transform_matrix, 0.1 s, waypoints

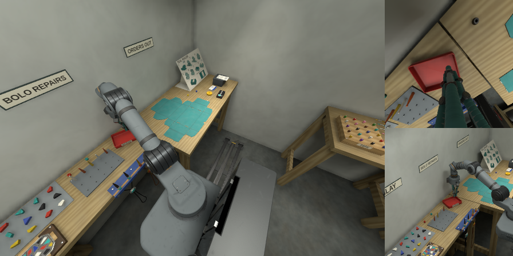R 675 -186 909, -1 0 -100, 0 -100 0, 11. Base. Camera -20 101 1598, 33 -57 -75, -86 -50 0
matrix: 1.000 0.002 -0.013 0.675 0.002 -1.000 0.001 -0.186 -0.013 -0.001 -1.000 0.909; gripper: 0.011
base: 0.000 0.000 0.000

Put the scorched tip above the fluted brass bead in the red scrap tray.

matrix: 1.000 0.000 0.000 0.680 0.000 -1.000 0.000 -0.188 0.000 0.000 -1.000 0.904; gripper: 0.000
